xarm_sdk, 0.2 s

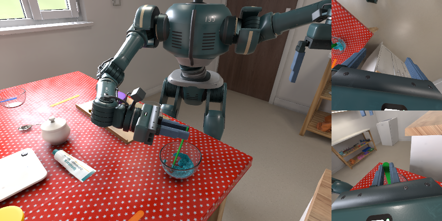R 559 46 889, -17 95 -24, 98 18 -1, 16. L 445 354 1021, 0 0 -100, 0 100 0, 110. Base. Camera 983 105 1196, -84 -21 -50, -25 97 0
right.set_servo_cartesian([558.9, 46.5, 888.9, -178.8, -76.0, 99.0])
right.set_gripper_position(125)
left.set_servo_cartesian([444.6, 354.0, 1021.0, -180.0, 0.0, -180.0])
left.set_gripper_position(850)
base.move(0.0, 0.0, 0.0)

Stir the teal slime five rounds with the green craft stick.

right.set_servo_cartesian([536.5, 53.8, 888.9, -178.5, -76.1, 98.9])
right.set_gripper_position(2)
left.set_servo_cartesian([444.6, 354.2, 1021.0, -180.0, 0.0, -180.0])
